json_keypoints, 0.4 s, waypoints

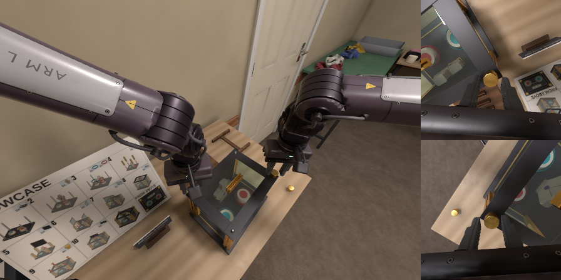R 423 -190 214, 0 0 -100, 2 100 0, 32. L 352 69 214, 0 0 -100, -25 97 0, 32. Base. Head 3 46. Camera 137 3 641, 70 4 -72, 5 -100 0
{"right": {"points": [423.5, -190.0, 333.8, 422.5, -215.8, 213.7, 423.5, -163.5, 213.9]}, "left": {"points": [352.2, 68.6, 333.8, 345.1, 94.3, 213.9, 358.2, 43.6, 213.7]}, "base": [0.0, 0.0, 0.000], "head": [0.051, 0.797]}

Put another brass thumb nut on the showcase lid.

{"right": {"points": [438.3, -196.9, 403.2, 453.0, -225.5, 283.2, 424.0, -168.1, 283.2]}, "left": {"points": [383.5, 80.3, 382.7, 366.4, 108.0, 262.9, 399.8, 53.0, 262.6]}, "base": [0.0, -0.1, 0.000], "head": [0.054, 0.797]}
